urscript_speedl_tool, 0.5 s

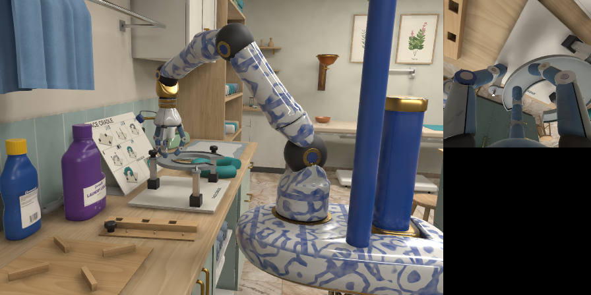R -174 260 1187, 0 100 1, 14 -1 99, 41, tips 0 -28 146, 25 14 147, -25 14 147. Base. Camera 452, 0 20 98, 100 -2 0

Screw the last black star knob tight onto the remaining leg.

speedl(in_tool([0.094, -0.198, 0.037, 0.00, -0.01, -1.75]), a=5)
rq_move(182)
set_thumb([0.000, 0.000, 0.000])
set_index([0.000, 0.000, 0.000])
set_middle([0.000, 0.000, 0.000])
set_base([0.000, 0.000, 0.000])
